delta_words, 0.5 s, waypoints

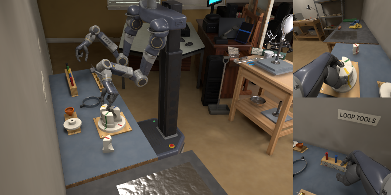R -460 697 1623, 11 87 -47, -94 -6 -33, 15, tips 15 26 124, 15 68 125, 6 43 74, -10 40 66, -22 39 59. L -236 767 1143, -30 85 -42, -78 4 63, 17, tips 15 -25 124, 15 -68 125, 7 -45 63, -10 -43 56, -22 -42 51. Base. Camera 885, 0 53 85, 100 1 0

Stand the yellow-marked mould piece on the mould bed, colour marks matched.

R right 0 open 1t499499500i500500500m500500500r499500499l501500500 L right 9 down 9 near 4 tipnear 2 tipleft 2 close 15t502486496i502514496m500501500r500500500l500500500 B500500500
